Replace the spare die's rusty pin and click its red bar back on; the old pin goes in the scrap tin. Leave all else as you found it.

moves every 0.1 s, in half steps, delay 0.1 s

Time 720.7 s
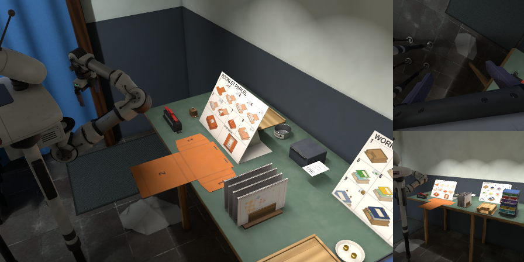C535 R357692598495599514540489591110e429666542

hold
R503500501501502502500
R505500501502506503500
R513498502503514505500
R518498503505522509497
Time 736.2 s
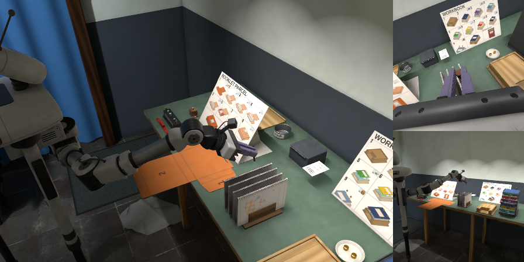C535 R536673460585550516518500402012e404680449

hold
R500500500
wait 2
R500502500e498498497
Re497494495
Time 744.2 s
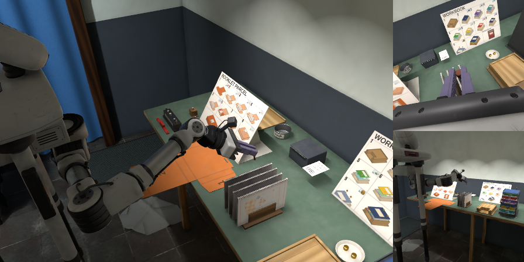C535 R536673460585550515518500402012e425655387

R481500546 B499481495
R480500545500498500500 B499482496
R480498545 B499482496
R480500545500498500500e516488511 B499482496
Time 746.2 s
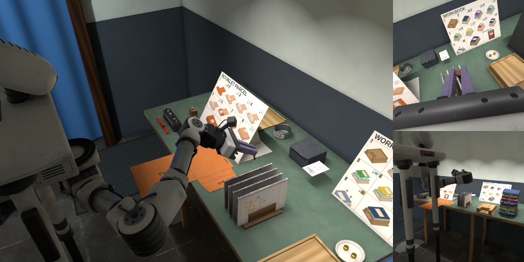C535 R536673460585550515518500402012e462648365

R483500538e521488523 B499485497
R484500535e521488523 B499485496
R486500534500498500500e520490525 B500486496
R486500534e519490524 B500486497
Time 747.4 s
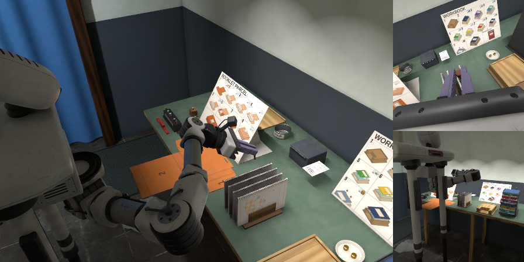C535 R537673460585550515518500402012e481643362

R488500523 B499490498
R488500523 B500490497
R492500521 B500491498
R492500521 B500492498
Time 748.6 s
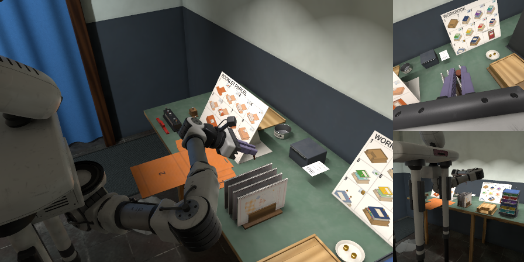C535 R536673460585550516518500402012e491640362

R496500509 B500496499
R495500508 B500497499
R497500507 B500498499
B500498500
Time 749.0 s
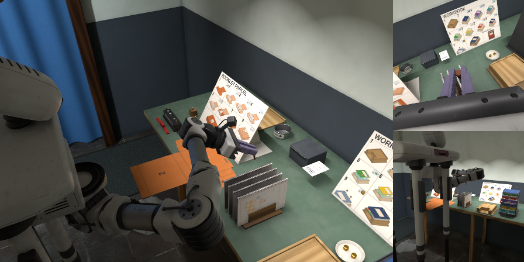C535 R536673460585550515518500402012e492640362

R499500503
hold
hold
R499500503500498500500
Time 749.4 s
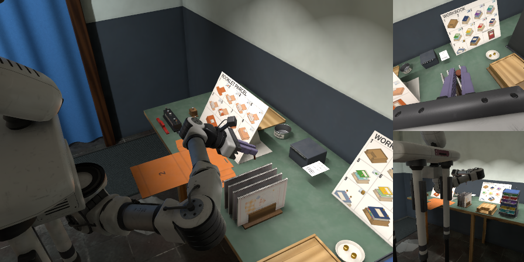C535 R536673460585550515518500402012e493640362

hold
hold
hold
B502500500
B509500500
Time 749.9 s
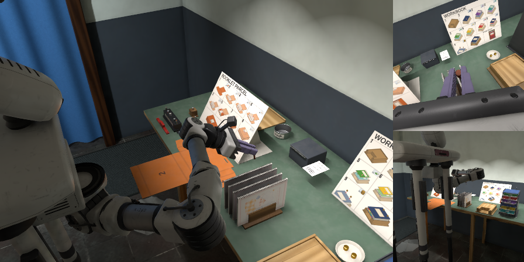C535 R536673461585550516519500402012e493640362

B520500500
B531500500
B540500500
B548499500
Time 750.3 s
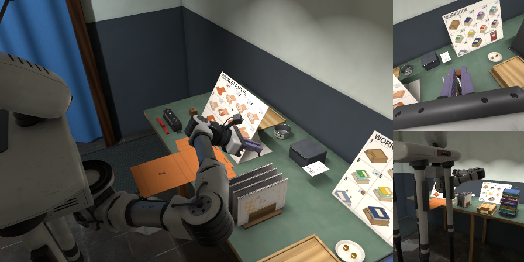C535 R543673464585550516519500402012e499640365

B556499500
B562499500
B566500500
B569500500
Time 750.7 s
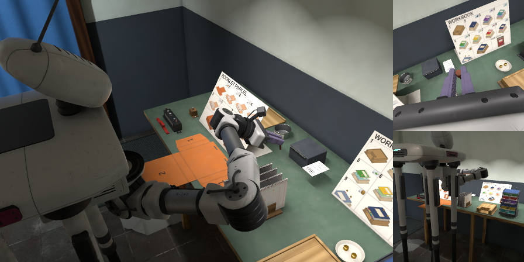C535 R563673473585550516519500402012e520640374

B570500500
B570499500
B568499500
B564499500
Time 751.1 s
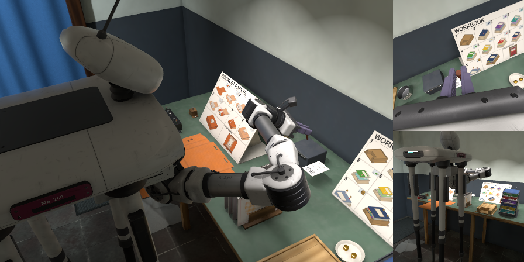C535 R590673486585550516519500402012e546640387

B558500500
B551500501
B543500501
B535499500
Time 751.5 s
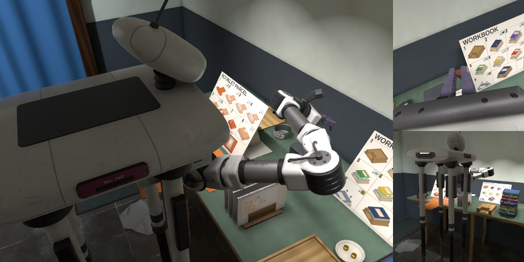C535 R613673497585550516519500402012e569640398

B525499499
B514500500
hold
hold
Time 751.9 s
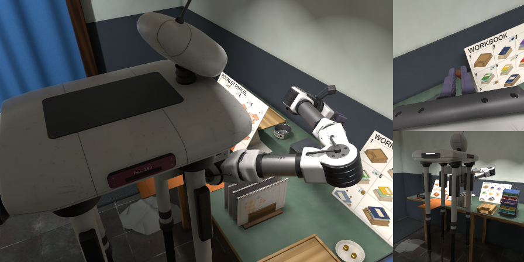C535 R623673502585550516519500402012e579640403

hold
hold
hold
hold
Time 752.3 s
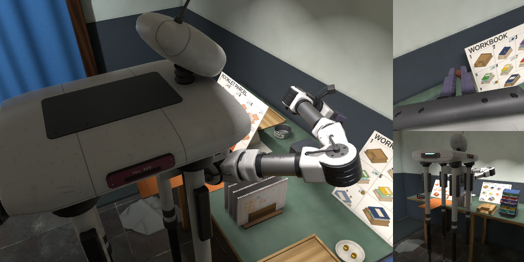C535 R623673502585550516519500402012e579640403

hold
hold
R500504507500496500500
R497508518498492501500
R494516532498486504500
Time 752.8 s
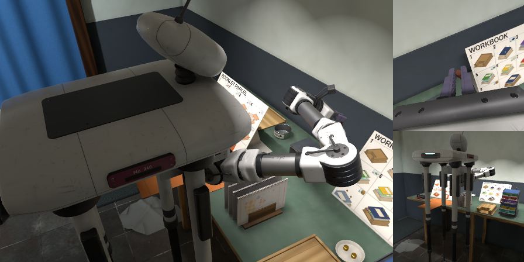C535 R623673502585550517520500402012e579640403

R490526548498478504500
R488536568498470504500
R484544585497462507500
R478552602494452509500e524530535
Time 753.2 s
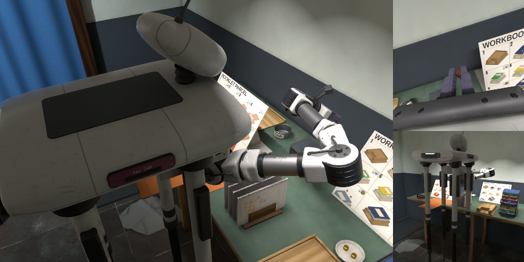C535 R621678512580552528534499406012e582644406

R474560614494446509500e525532541
R471564618494444509500e525532548
R469568619494442509500e524536555
R466568614494442509500e522534559
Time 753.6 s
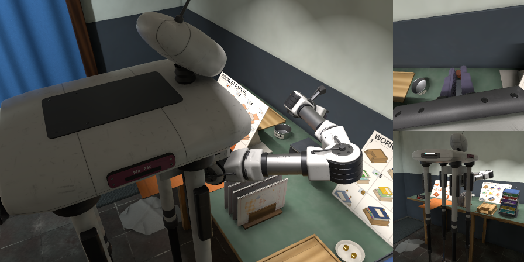C535 R616690535562559552565497424012e587650415

R465568608494442509500e519528559
R463568597492444507500
R463568590491446505500
R463568581491448505500
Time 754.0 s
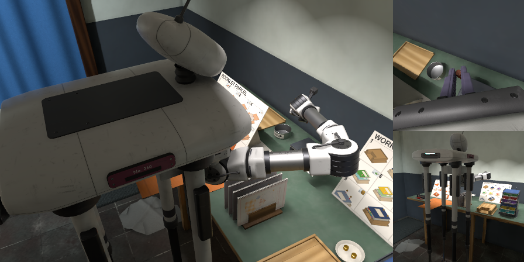C535 R608704557534565568590498457012e591656428

R461568575490448503500
R462566565492452502500
R465562559492456502500
R470552546492464502500
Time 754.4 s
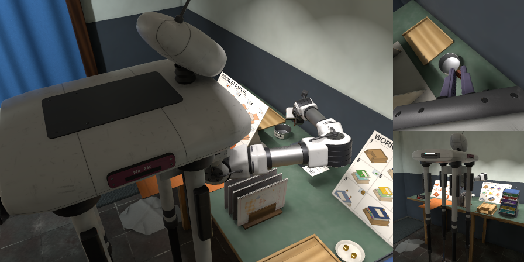C535 R601718573507570571600499492012e593662444

R475540536494470501500
R484526524497480499500
R489516513498488501500
R494508506
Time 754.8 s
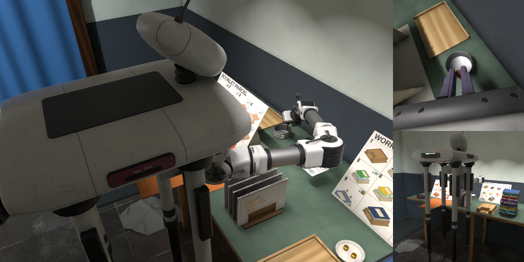C535 R596727581491573568599500514012e592671453

R499502503500498500500
R500500500
hold
R500500500
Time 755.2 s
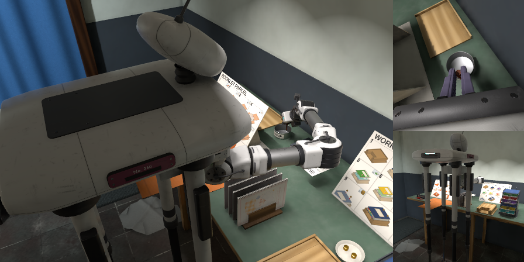C535 R595728582489573567599500516012e592673454

R501500509
R498502520
R493504539
R493508554
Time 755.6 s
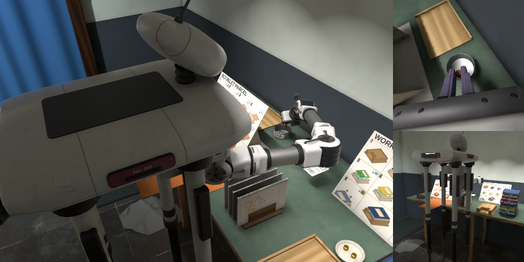C535 R595728585489573567599500516012e592673456

R493524551
R497540537
R497552518
R499556505
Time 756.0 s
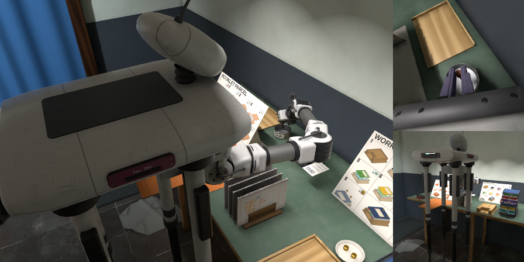C535 R593734595488573567599500516012e589677467

R500546500499500498500
R500528500499500498517
R500512500
hold
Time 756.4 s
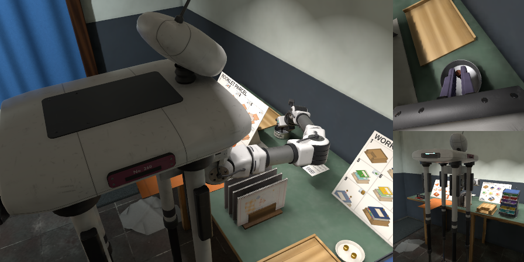C535 R593742595489573567599500516012e588681468

hold
hold
hold
hold
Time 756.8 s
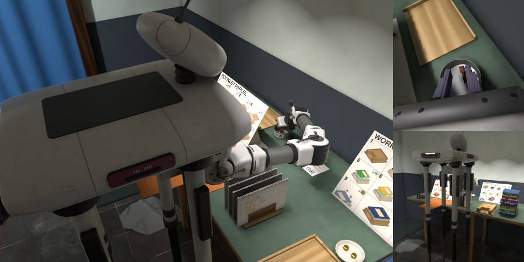C535 R593743595489573567599500516029e588682468

hold
hold
hold
hold
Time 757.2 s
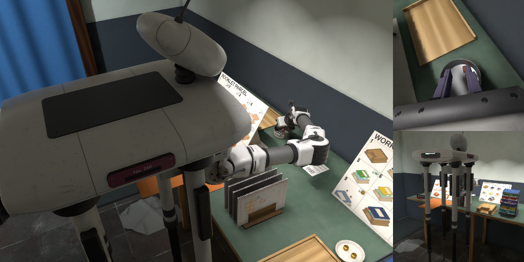C535 R593743595489573567599500516029e588682468

hold
hold
hold
R499490498
